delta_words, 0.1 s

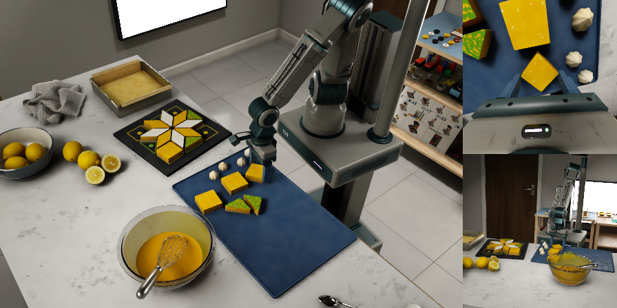R 93 975 1010, -1 100 0, -42 -1 91, 74. Base. Camera 1004, 0 67 74, 100 -1 0

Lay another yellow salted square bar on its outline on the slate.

R up 19 close 3 B500500500
